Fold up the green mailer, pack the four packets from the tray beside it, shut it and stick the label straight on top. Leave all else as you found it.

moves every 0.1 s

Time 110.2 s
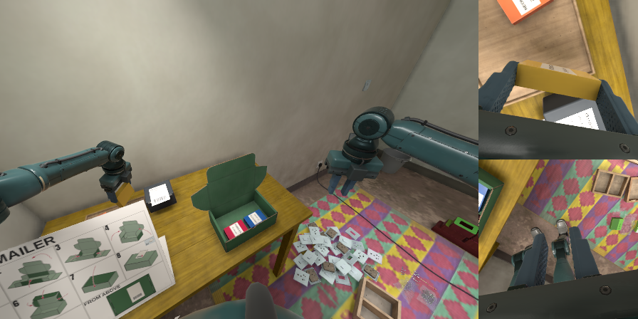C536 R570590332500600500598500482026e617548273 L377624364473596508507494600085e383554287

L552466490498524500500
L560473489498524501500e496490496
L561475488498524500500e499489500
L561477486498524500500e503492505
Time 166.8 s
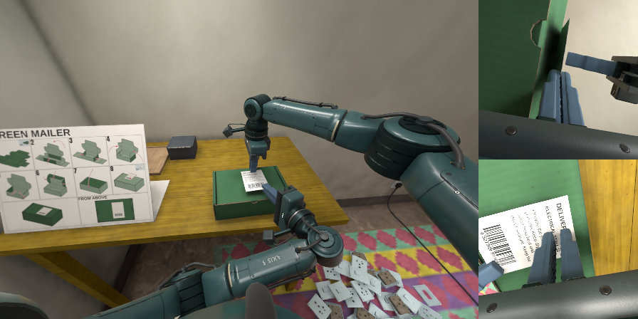C536 R509591357500600502486498599007e564535303 L519591338457513589498401514000e472605274

R500518500
R500510500
hold
hold
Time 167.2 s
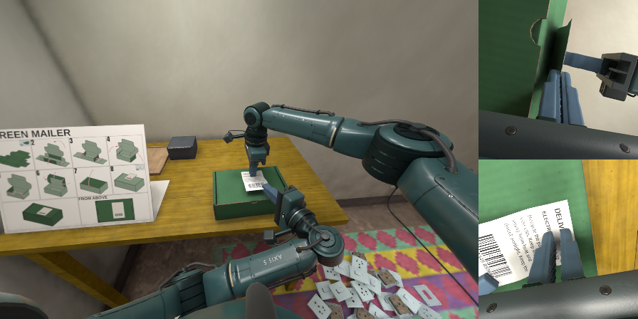C535 R509594357500600503486497599007e564537303 L519591338457513589498401514000e472605274

L500495501500500500532
L499490502e504499498
L499493502e504500497
hold
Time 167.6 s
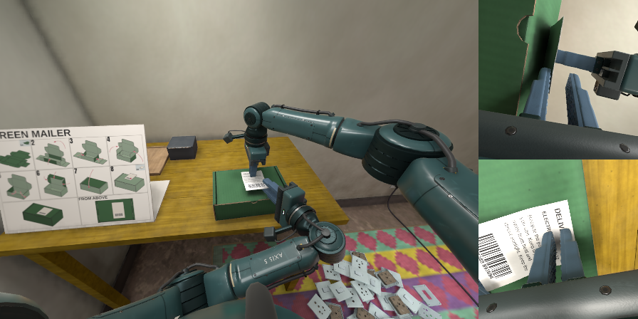C535 R509594358500600503486497599007e564537303 L519588338457513589498401514024e473605273

L500500501
hold
hold
hold
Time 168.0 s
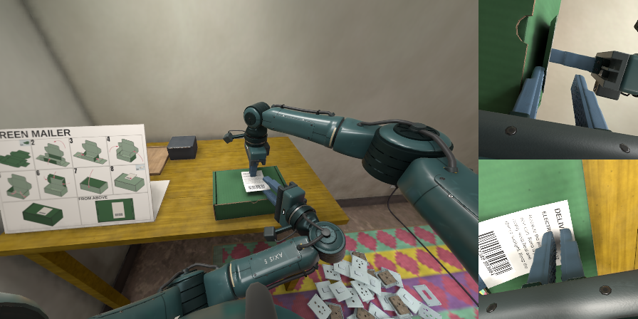C535 R509594357500600503486497599007e564537303 L519588338457513589498401513032e473605273

R500506500499499500518 L502498490500503500500e496502501
L501496478499506500500e490505500
L490493474495507500500e482507502
R500503500 L479491476492508500500e477510499
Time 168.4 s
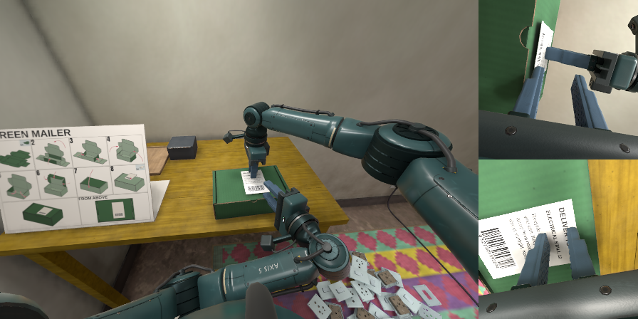C535 R509594357500600503485497599021e564537303 L518586332462514592499401515032e468607274

R501492497 L470488483490509501500e476512494
R501480492499500500500 L464486490489509501500e477513490
R502480480498500500500e515485496 L462484494490508501500e481511487
R504492470e522489495 L462484495491508501500e486510485
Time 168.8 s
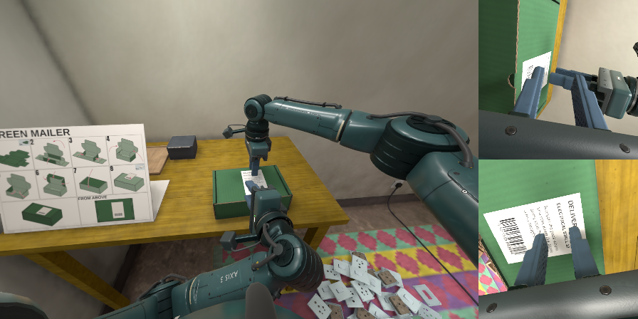C536 R510588353500600501485499599025e567533302 L503580325476530593503405531032e459612270

R505507471498500500500e522498496 L462484496490509501500e491508486
R504516477 L465485496491508501500e494504493
R501519487498500500500 L478491497495504500500
R500517496
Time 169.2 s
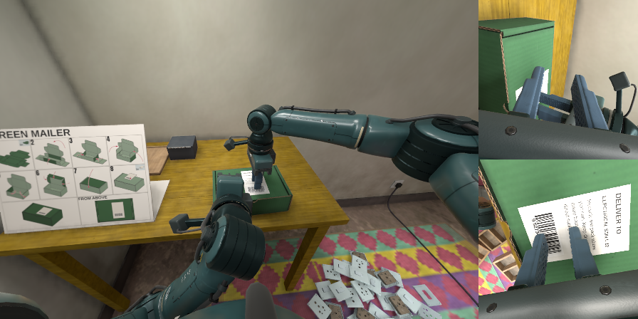C536 R512594343500600499485501599025e574534301 L489574323487541590508409542032e455614266

R500510499500500500500
R500506500501500500500
R500506500504500501500
R500506500506500501500
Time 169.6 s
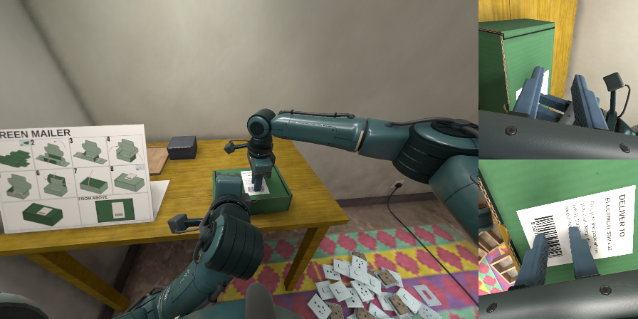C535 R511595343500600501485499599025e576535301 L489574323486541590508409542032e455614266

R500506500504500501500
hold
hold
R499493502498500500540 L500500501500500500538
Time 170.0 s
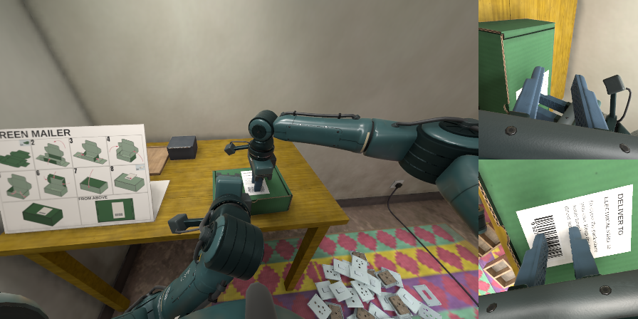C535 R511595343499600507485493599025e577534300 L489574323486540590508409542032e455614266

R497482504497500500540
R490482509498500500540
R483492511498500499537
R484505510498500499500
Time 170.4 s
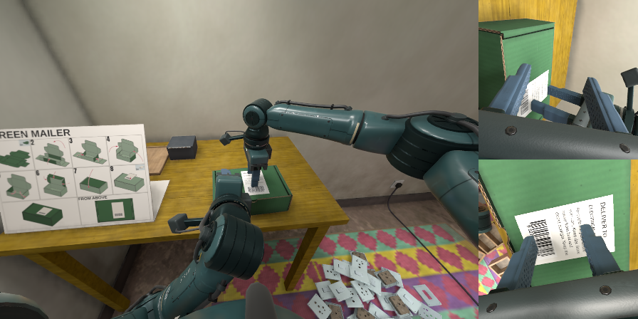C536 R507589346500600503485497599054e570533302 L489574323486540590508409542065e455614266

R490515507498500500500
R496518503
R499515501e498505501
R500508500502500500500e501499500
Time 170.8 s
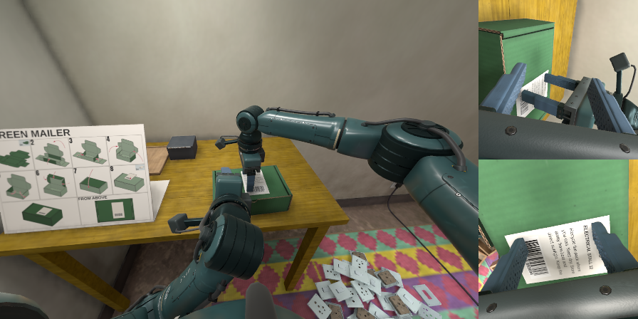C535 R504595348500600501485499599073e566536303 L489574323486540590508409542070e455614266

R500506500503500501500
R501497500
R505488500500500500500
R521486503
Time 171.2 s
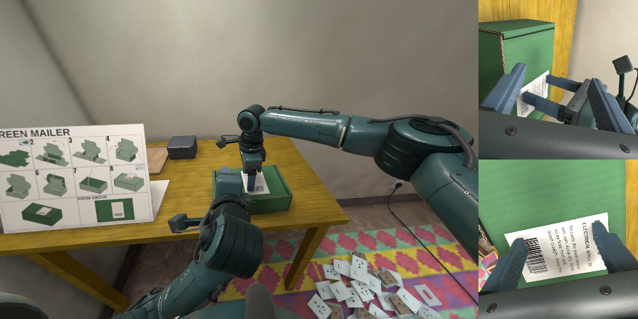C536 R505592348499600504485496599073e568534302 L489574323486541590508409542070e456614266

R535492505
R530503504
R515511502
R505514501
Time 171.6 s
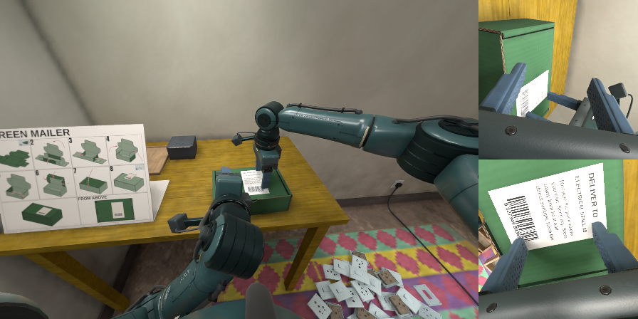C536 R517593350499600504485496599073e577535300 L489574323486540590508409542070e456614266

R501513500
R500508500499500500500
R500507500497500499500
R500507500497500499500e495499501
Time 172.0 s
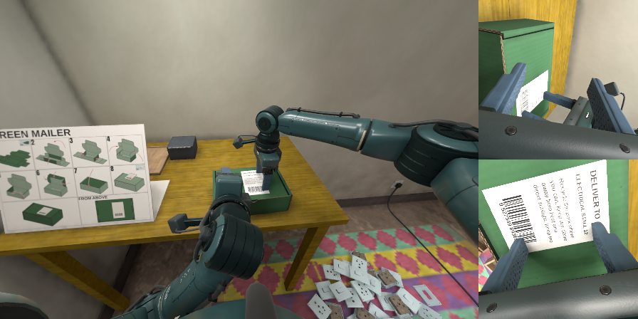C535 R517595350500600502485498599073e576536301 L489574323486540590508409542070e455614266

Re497501501
hold
hold
hold
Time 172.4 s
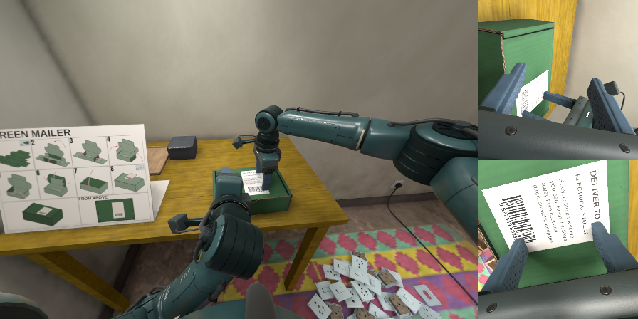C535 R517595350500600502485498599073e576535301 L489574323486540590508409542070e455614266

hold
hold
L499501502
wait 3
R500500500 L497496500
